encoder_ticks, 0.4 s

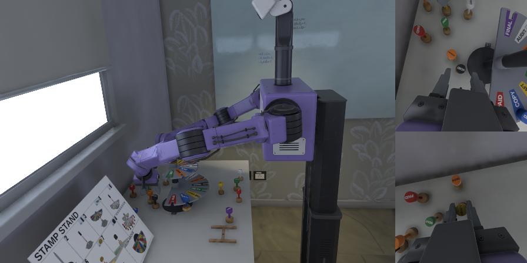R joints 57 25 110 64 -119 -68 60, 688 -173 59, 49 1 -87, 1 -100 0, 26. L joints 86 23 65 65 -37 -56 -50, 597 56 98, 1 -49 -87, -100 -2 0, 49. Torso joints 834. Base. Camera 185 1148 730, 17 -94 -31, -99 -15 -7
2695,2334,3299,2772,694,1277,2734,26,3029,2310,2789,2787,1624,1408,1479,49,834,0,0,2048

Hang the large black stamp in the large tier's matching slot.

2698,2349,3322,2813,706,1230,2750,16,3032,2312,2789,2791,1623,1409,1481,49,833,0,0,2048
